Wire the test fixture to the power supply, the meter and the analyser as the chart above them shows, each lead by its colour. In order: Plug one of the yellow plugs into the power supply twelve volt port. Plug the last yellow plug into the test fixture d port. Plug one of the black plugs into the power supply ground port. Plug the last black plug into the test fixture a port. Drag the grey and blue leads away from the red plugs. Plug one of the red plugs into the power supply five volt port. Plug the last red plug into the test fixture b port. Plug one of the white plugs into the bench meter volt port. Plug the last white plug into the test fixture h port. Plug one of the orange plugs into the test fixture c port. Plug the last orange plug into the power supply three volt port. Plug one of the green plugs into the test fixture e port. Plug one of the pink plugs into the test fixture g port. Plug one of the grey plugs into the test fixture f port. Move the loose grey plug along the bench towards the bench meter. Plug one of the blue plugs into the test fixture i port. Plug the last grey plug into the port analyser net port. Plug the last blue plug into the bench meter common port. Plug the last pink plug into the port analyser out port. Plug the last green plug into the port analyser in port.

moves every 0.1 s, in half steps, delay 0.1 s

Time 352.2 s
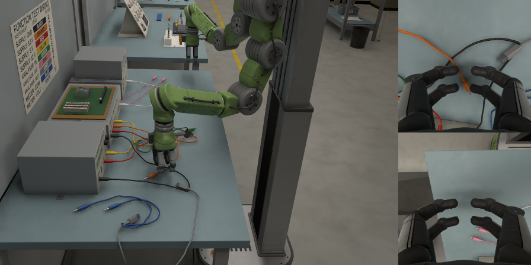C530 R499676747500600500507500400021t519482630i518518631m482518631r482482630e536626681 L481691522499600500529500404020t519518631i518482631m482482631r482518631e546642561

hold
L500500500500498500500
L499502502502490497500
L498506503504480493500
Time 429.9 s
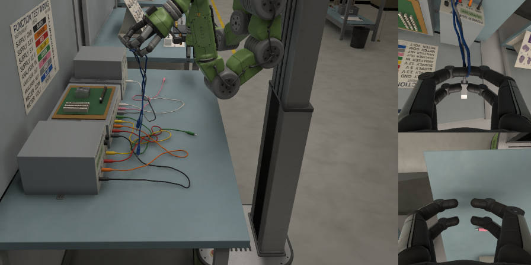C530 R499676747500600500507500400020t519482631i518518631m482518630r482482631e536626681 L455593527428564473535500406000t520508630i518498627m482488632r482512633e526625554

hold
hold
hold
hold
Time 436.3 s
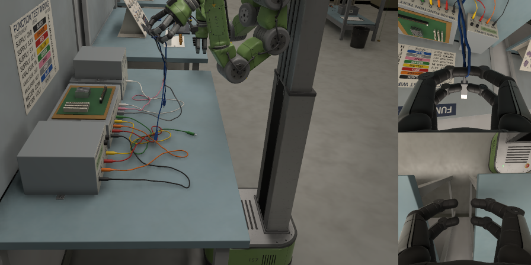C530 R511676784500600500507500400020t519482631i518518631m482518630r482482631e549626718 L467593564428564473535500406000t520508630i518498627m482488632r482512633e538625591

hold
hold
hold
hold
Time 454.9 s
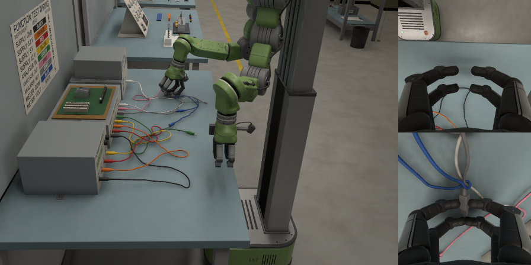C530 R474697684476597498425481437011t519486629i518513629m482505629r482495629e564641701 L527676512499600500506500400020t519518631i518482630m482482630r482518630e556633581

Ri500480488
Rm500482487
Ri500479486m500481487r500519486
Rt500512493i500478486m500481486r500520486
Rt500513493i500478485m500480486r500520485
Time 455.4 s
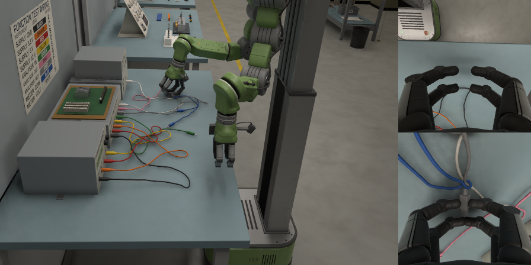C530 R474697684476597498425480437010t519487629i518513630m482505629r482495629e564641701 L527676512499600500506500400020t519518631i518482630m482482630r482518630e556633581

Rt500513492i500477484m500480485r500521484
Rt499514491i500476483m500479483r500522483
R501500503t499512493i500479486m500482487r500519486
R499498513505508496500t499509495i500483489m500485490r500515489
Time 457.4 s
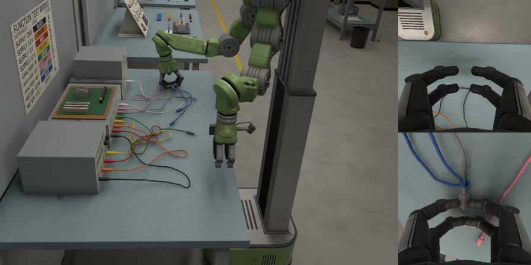C530 R477697708520597513404522485010t519486630i518512629m482505630r482495630e541638700 L527676512499600500506500400020t519518631i518482630m482482630r482518630e556633581

Rt500511493i500485492m500485490r500515490
Rt500512493i500484492m500484490r500516489
Ri500483491m500484489r500517489 L492498514t500499499i500502499m500502499r500498499
Rt500513492i500482490m500483488r500517487 L476498530t500496498i500506497m500506497r500494497
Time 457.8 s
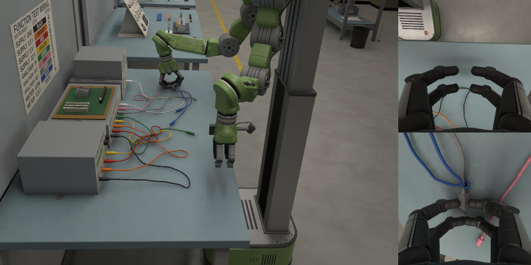C530 R477697708520597513404522485010t519486630i518512630m482505630r482495630e541638700 L527676512499600500506500400020t519518631i518482630m482482630r482518630e556633581

L452498556500498500500t500498499i500502499m500502499r500498499
Rt500514491i500481489m500482487r500519486 L429496579500496500500t500500501i500499501m500499501r500501501
L414498594500496500500
Rt500515490i500480488m500480486r500520485 L408498600500496500500
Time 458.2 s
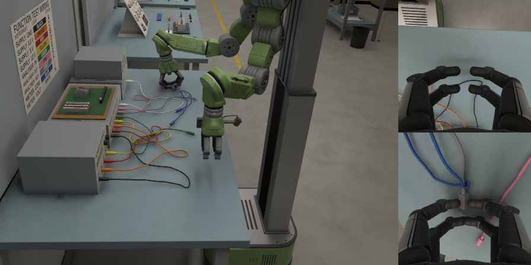C530 R477697708520597513404522485010t519486630i518512630m482505630r482495630e541638700 L513676527500600500508500400016t519516630i518484630m482484630r482516630e555635588

L409498602
Rt500516490i500478487m500479485r500521484 L409498602502496501500
L416500606502494501500
Rt499517489i500477486m500478483r500522483 L427500615501492503500
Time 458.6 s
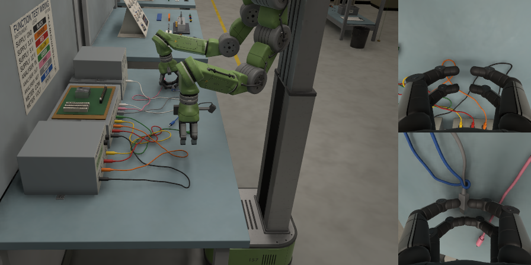C530 R477697708520597513404522485010t519486630i518512630m482505630r482495630e541638700 L495677548501600500512500401017t519516631i518483630m482483630r482517630e553636593

Rt499517488i500477485r500523482 L449500625501488503500
Rt500518488i500476484m500477482r500524481 L475504636502482501500
L496506640502478501500
Rt500519487i500475483m500476481r500525480 L507506640503478502500
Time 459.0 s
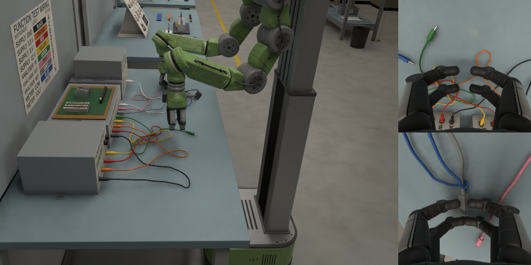C530 R477697708520597513404522485010t519486630i518512630m482505630r482495630e541638700 L488677575500600499523499403017t519516631i518483630m482483630r482517630e557638599

Ri500474482m500475479r500525479 L512506640503476502500
L513508639502476501500
Rt501520485i500473481m500474478r500526477 L512508640502476501500
L512508640503476499500
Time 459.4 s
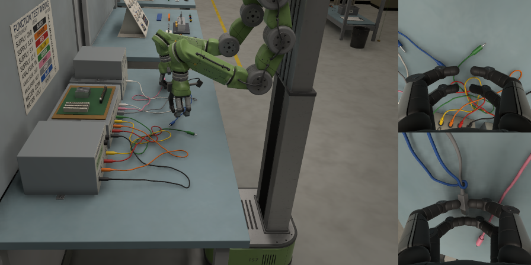C530 R477697708520597513404522485010t518486630i518513630m482505630r482495630e541638700 L490679604500600499539499408017t519516631i518483630m482483630r482517630e563640601

Rt501521485i500472480m500473477r500527476 L512508640503476499500
R503504499 L513510639502478501500
Rt498522484i500471479m500472475r500528475 L510518635503478502500
L510530628504478500500
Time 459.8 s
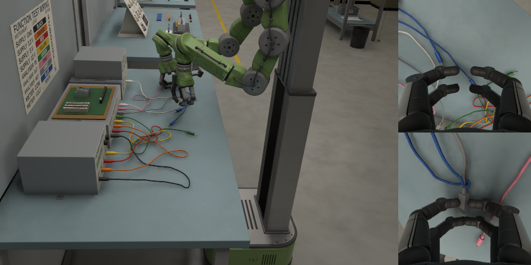C530 R477697708520597513404522485011t519486630i518513630m482505630r482495630e541638700 L492682632499600498553499415017t519516631i518483630m482483630r482517630e560642603

L508542599504482500500
L506548559
L502538524503496499500
L502518508
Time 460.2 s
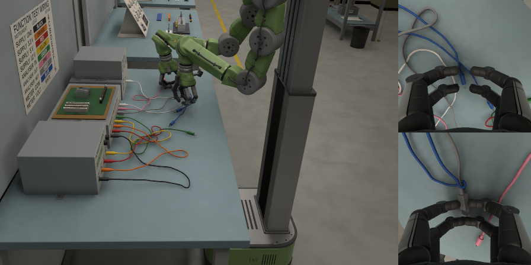C530 R476697708520597512404522485011t517486630i518513630m482505630r482495630e541638700 L493691646500600499560499420017t519516631i518483630m482483630r482517630e557643606

hold
hold
hold
L500500500
L500502500502498501500t500499500i500501500m500501500r500499500
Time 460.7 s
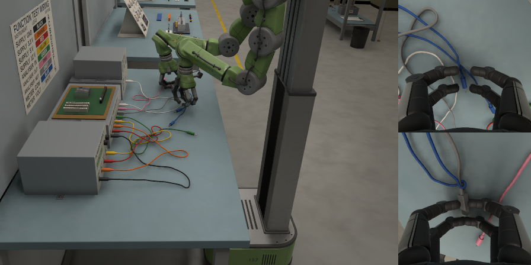C530 R477697708520597512404522485011t517486630i518513630m482505630r482495630e541638700 L493691646500600500561500420017t519516631i518483630m482483630r482517630e557643606

L496506500506488494500t500499500
L491510499510478487500t499500500
L488518498513472485500t500501500
L489526499514474487500
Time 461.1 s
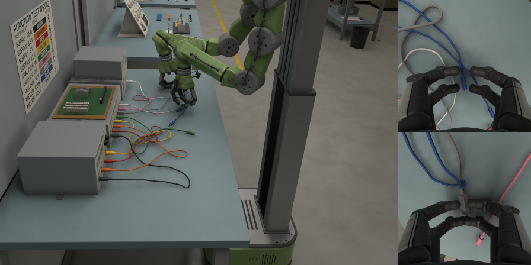C530 R477697708520597512404522485011t517486630i518513630m482505630r482495630e541638700 L492693646506600505569500427016t518516631i518484630m482484630r482516630e555643606

Rt502522483i499470479r500529474 L498528503508484493500
Ri499470479 L508526509504494498500
Ri499470479 L515516518
Ri499470478 L519508520500500500500
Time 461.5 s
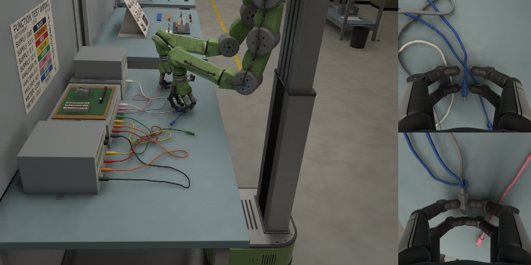C530 R477697709520597513404522485011t519486631i518513630m482505630r482495630e541638700 L492698648509599511576500435017t519517631i518484630m482484630r482516630e555643606

Rt499523482i499470478 Lr500501501
Ri499470478 L508506502m500499502r500502502
Ri499470478 Lm500498502
Ri499470478 Lm500498503r500502503
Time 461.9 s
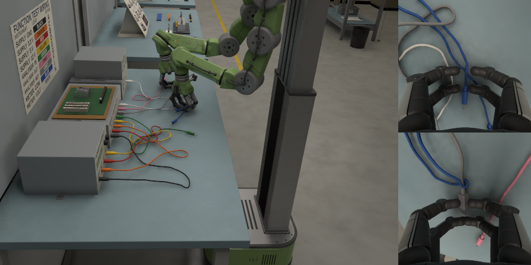C530 R477697708520597512404522485011t518486631i518513630m482505630r482495630e541638700 L493698650509599511576500435017t519517631i518484630m482485629r482515629e555643606

Ri499470478 Lt500499500
Ri499470478 Lt500495500i500504501m500503502r500497502
Rt500521482i499469477 L504506500m500504501r500496501
Ri499469477 Lt500495500i500505500
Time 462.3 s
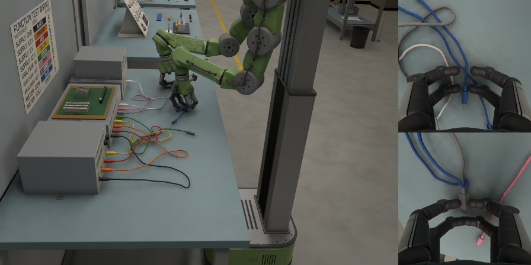C530 R477696708520597512404522485010t518488631i518514631m482505630r482495630e541638700 L493698650509599511576501435013t519514631i518486631m482485630r482514630e555643606

Ri499469477 Lt500496500i500506500m500504501r500496501
Ri499469477 Lt500497500i500506500m500504501r500496501
Ri499469477 L505506499t500497500i500505500m500504501r500496501
Ri499469477 Lt500496500i500506500m500502501r500500501
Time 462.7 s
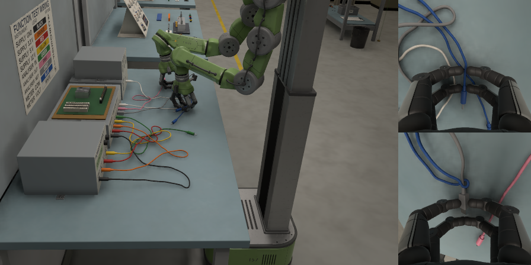C530 R477697708520597512404522485010t519487630i518513631m482505630r482495630e541638700 L493698650509599511576501435002t519509631i518492631m482489630r482510630e555643606

Ri499469477 Lt500496500i500506499m500499500r500501500
Ri499469477 Lt500495499i500506499
Ri499469477 Lt500499499i500503498m500501500r500499500
Ri499469477 Lt500491493i500516489m500514493r500486493
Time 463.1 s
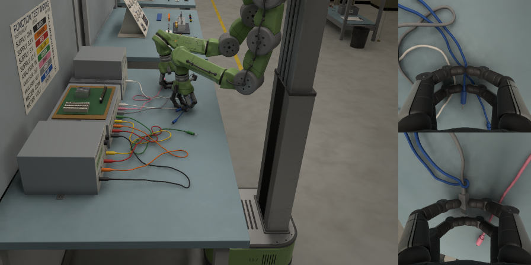C530 R477697708520597512404522485010t519487630i518513631m482505630r482495630e541638700 L493698650509599511576501435000t519508632i518493632m482488630r482510630e555643606

Ri499469477 Lt500483486i500526478m500525483r500476483
Ri499469477 Lt500479482i500531470m500530476r500471476
Ri499469477 Li500531471
Ri499469477 Lt499480483m500528478r500473478
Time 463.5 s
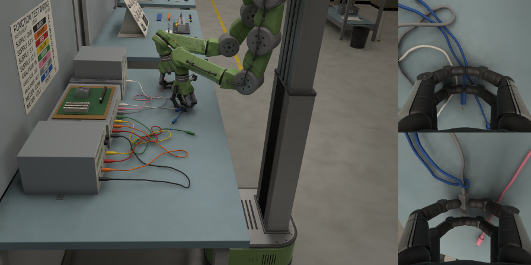C530 R477697708520597512404522485010t519487630i518513631m482505630r482495630e541638700 L493698650509599511576500435000t519506630i518495631m482491628r482507628e555643606

Ri499469477 L505502499
Ri498469477 L505500499
Ri498469477 L504498500t500479482
Ri498469477
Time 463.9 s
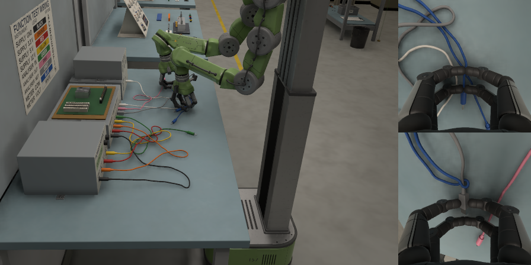C530 R477697708520597512404522485010t519487630i518513631m482505630r482495630e541638700 L494698650509599511576500435000t518507631i518494631m482491628r482507628e555643606

Ri498469477 L503498499
Ri498469477 L503488499499500502500t500482486i500528477m500524483r500477484
Ri498469477 L502476501494500506500t500486489i500523482m500520488r500481488
Ri498469477 L502468501488500509500t500489492i500518487m500515492r500486492
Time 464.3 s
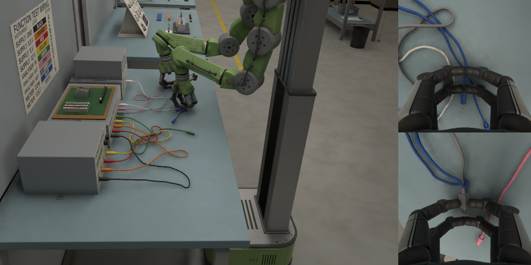C530 R477697708520597512404522485010t519487630i518513631m482505630r482495630e541638700 L494696650509599511576500435000t518507631i518494632m482492629r482507629e556643606

Ri498469477 L502470501482500515500t500489492i500518487m500514492
Ri498469477 L502478501485500514500
Ri498469477
Ri498469477 L501498498497500501500
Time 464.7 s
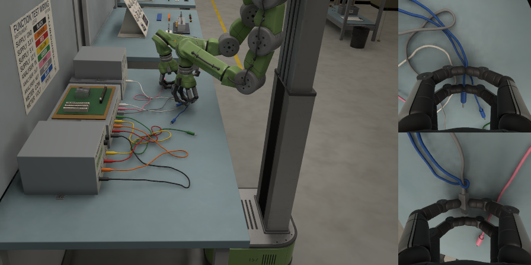C530 R477697708520597512404522485010t519487630i518513631m482505630r482495630e541638700 L494691650499600501576501435000t518507631i518494632m482491630r482507630e556643607

Ri498469477
Ri498469477
Ri498469477 L502500501
Ri498469477
Ri498469477 L498496499500502500500
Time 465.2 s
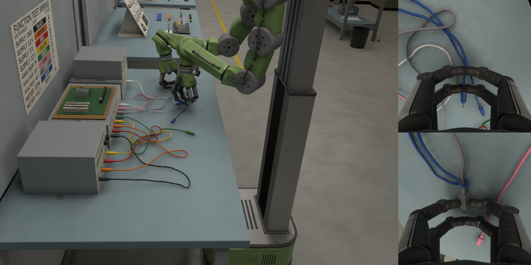C530 R477697708520597512404522485010t519487630i518513631m482505630r482495630e541638700 L494691650500600500576500435000t518507631i518494632m482491630r482507630e556643607

Ri498469477 L487482499500512500500
Ri498469477 L470468499500522500500
Ri498469477 L453458498500532500500
Ri498469477 L440456496500540500500
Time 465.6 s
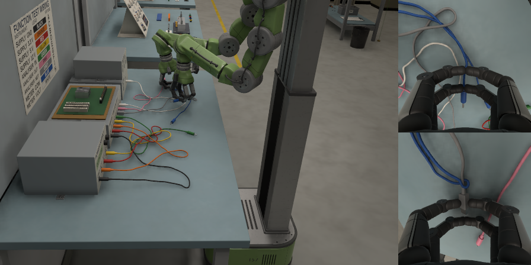C530 R477697708520597512404522485010t519487630i518513631m482505630r482495630e541638700 L488686649500600500566500424000t518507631i518495632m482491630r482507630e551642610

Ri498469477 L431462495500540500500
Ri498469477 L431474493500538500500t500486490i500521484m500518488r500483488
Ri498469477 L429484492499536502500t500487491i500520486m500517490r500484490
Ri498469477 L432490491499534502500t500488492i500518487m500515491r500486491
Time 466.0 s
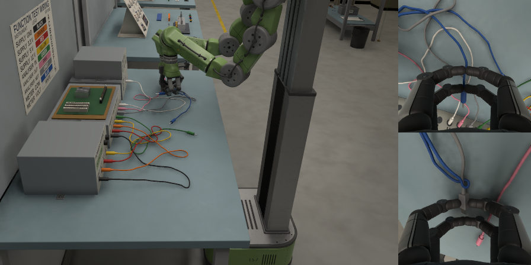C530 R477697708520597512404522485010t519487630i518513631m482505630r482495630e541638700 L473680648500600500542500409000t518507631i518495632m482491630r482507629e539638614

Ri498469477 L440492491500528500500t500487491i500520486m500516490r500485490
Ri498469477 L454494492500522500500t500485489i500523483m500519487r500482487
Ri498469477 L475496495t500483487i500525479m500522484r500479484
Ri498469477 L494498499501504503500t500487490i500520485m500517489r500484489
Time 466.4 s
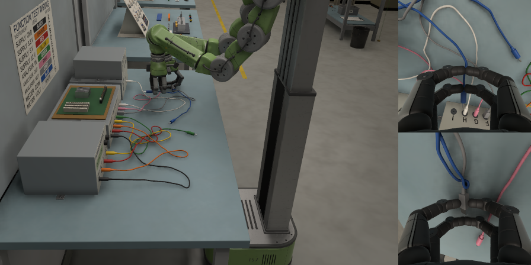C530 R477697708520597512404522485010t519487630i518513631m482505630r482495630e541638700 L463679647500600500527500404000t518507631i518494632m482492630r482507630e531634616

Ri498469477 Lt500488492i500518487m500515491r500486491
Ri498469477 L503498499t500489492m500514491
Rt500521483i498469477 Lt500491494i500514491m500510494r500490494
Ri498469477
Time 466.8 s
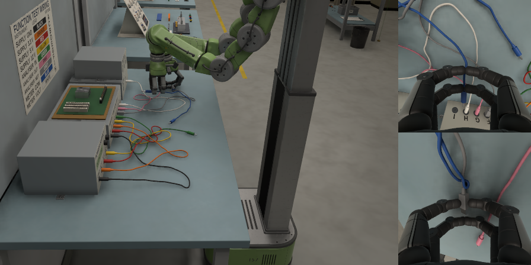C530 R477697708520597512404522485010t519487630i518513631m482505630r482495630e541638700 L463679647500600500527500404000t518507632i518494632m482492630r482507630e532635616

Ri498469476 Lt500493495i500511493m500507496r500493496
Ri498469476 Lt500495497i500508495m500505498r500495498
Ri498469476
Ri498469476 L492506498498506496500
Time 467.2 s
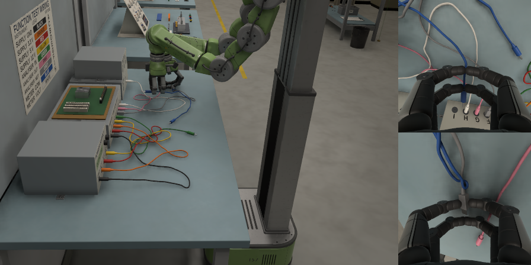C530 R477696708520597512404522485010t518488630i518514631m482505630r482495630e541638700 L463679647499600500527500404000t518508632i518494633m482491631r482508631e532635616

Ri498469475 L475516495495514493500r500495497
Ri498469475 L458524492492520491500
Ri498469475 L449528489490522490500
Ri498469475 L448528491492520491500
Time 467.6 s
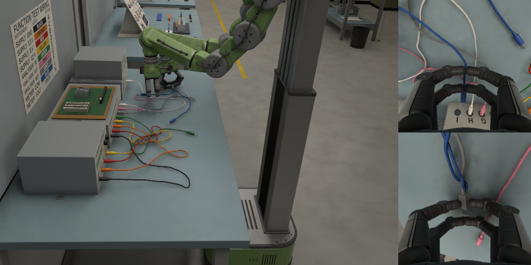C530 R477696708520597512404522485010t518488630i518514631m482505630r482495630e541638700 L456683645506600494515494401000t518508632i518494633m482491631r482508631e523630619

Ri498469475 L451524493494516494500
Ri498469475 L457520494
Ri498469475 L464516495
Ri498469475 L474510497500502500500
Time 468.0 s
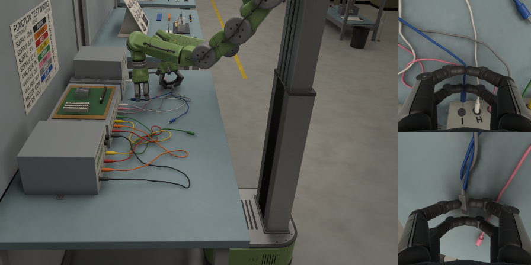C530 R477696708520597512404522485010t518488630i518514631m482505630r482495630e541638700 L446688644509599491507490401000t518508632i518494633m482491631r482508631e513623621

Ri498469475 L487504499
Ri498469475
Ri498469475
Ri498469475
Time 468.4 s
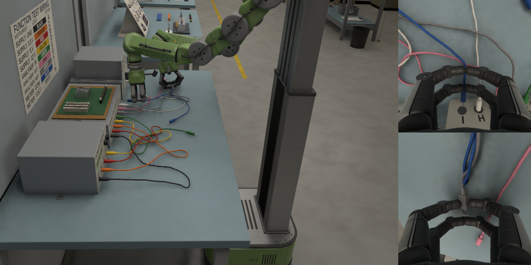C530 R477696708520597512404522485010t518488630i518514631m482505630r482495630e541638700 L445689644509599491507490401000t518508632i518494633m482491631r482508631e511622622

Ri497469475 L497498501501498503500
Ri497469475 L487502502
Ri497469475 L481504501499498502500
Rt501520484i497469475 L479506500499498502500
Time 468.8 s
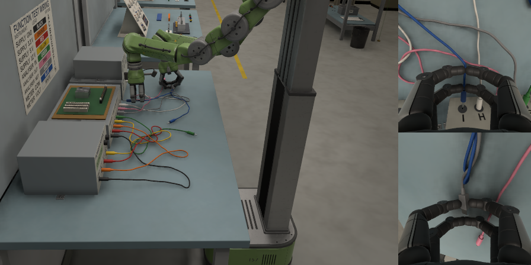C530 R477696708520597512404522485010t518488630i518514631m482505630r482495630e541638700 L442690644508599491508490401000t518508632i518494633m482491631r482508631e509620622

Ri497469475 L482502499
Ri497469475 L487498499
Ri497469475 L494498499
Ri497469475 Lt500494496i500510494m500506496r500494496
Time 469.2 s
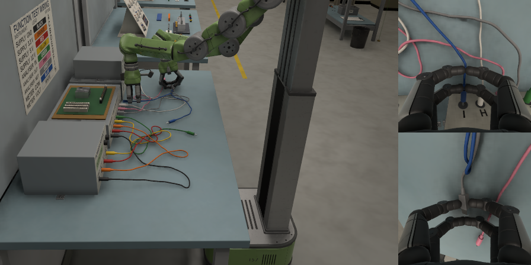C530 R477696708520597512404522485010t517488630i518514631m482505630r482495630e541638700 L439690644508599491508490401000t518508632i518494633m482491631r482508631e506617623

Ri497469475 Lm500507496r500493496
Ri497469474 Lt500493495i500512492m500508495r500492495
Ri497469474 Lt500492495
Ri497469474 L494496499t500492494i500513491m500509494r500491494
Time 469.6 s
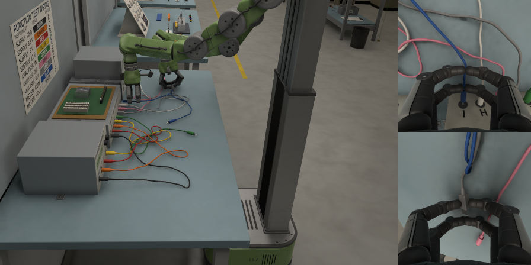C530 R477696708520597512404522485010t517488630i518514631m482505630r482495630e541638700 L439690644508599491508490401000t518508632i518494632m482491630r482508630e506617623

Ri497469474 L485496498t500491494i500514491m500510494r500490494
Ri497469474 L478496499499500497500m500511494
Ri497469474 L478494499t500490494i500516490m500512493r500489493
Ri497469474 L480492498501502498500t500490493i500516489r500488492
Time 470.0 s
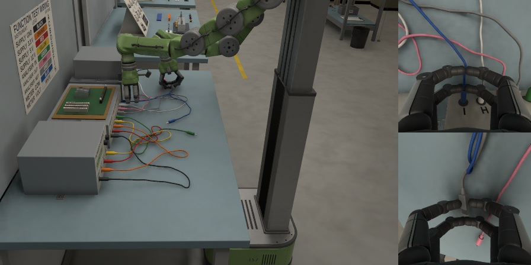C530 R477696708520597512404522485010t518488630i518514631m482505630r482495630e541638700 L436690644510599491508490401000t518507632i518494632m482491630r482508630e501611624

Ri497469474 L488494498t500489493i500517489m500513492r500487492
Ri497469474 L492494498t500489492i500518488m500514491r500486491
Ri496469474 L497496498t500488492i500518487
Ri496469474 L500496500t500488491i500519486m500515490r500485490
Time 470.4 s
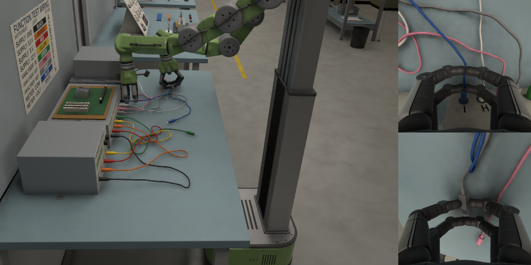C530 R477696708520597512404522485010t518488630i518514631m482505630r482495630e541638700 L436690644510599491508490401000t518507632i518494632m482491630r482508630e501610624

Ri496469474 Li500520486m500516490r500484490
Ri496469474 Lt500487491i500521485m500517489r500483489
Rt501520485i496469474 Lt500487490i500521484m500517488r500483488
Ri496469474 Lt500486490i500522484m500518488r500482488
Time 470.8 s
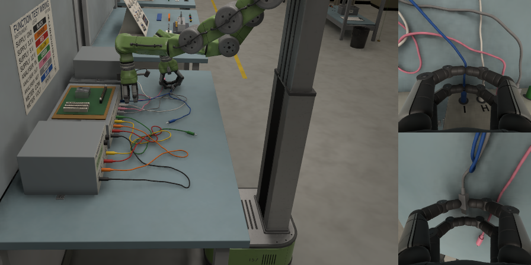C530 R477697709520597512404522485010t519487630i518513630m482505630r482495630e541638700 L436690644510599491508490401000t518507632i518494632m482492630r482508630e501611624

R504506505502504501500i496469475 Lt500486489i500522483m500519487r500481487
R505504512502508501500i496470476 Lt500485489i500523482m500519486r500481486
R504504521503512499500i496471477 Lt500485488i500524481m500520485r500480485
R506504526503512499500i496470477 Lt500484488m500521485r500479485
